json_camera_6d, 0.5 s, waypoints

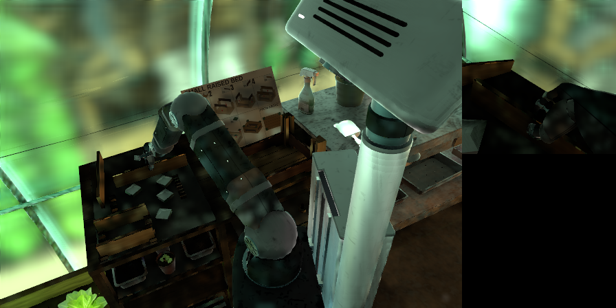R -323 42 1358, -18 74 65, -37 -67 65, 22, tips 16 29 124, 24 67 125, 7 66 125. Base. Camera 908, -10 -78 -62
{"arm": {"position": [-0.323, 0.042, 1.358], "rotation": [-0.912, 0.122, -0.391, -0.368, -0.665, 0.650], "gripper": 0.022, "thumb": [0.016, 0.029, 0.124], "index": [0.024, 0.067, 0.125], "middle": [0.007, 0.066, 0.125]}, "base": [0.000, 0.000, 0.000]}

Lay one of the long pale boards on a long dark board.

{"arm": {"position": [-0.322, 0.048, 1.363], "rotation": [-0.912, 0.125, -0.390, -0.370, -0.659, 0.654], "gripper": 0.022, "thumb": [0.016, 0.028, 0.124], "index": [0.024, 0.065, 0.124], "middle": [0.007, 0.066, 0.125]}, "base": [0.000, 0.000, 0.000]}
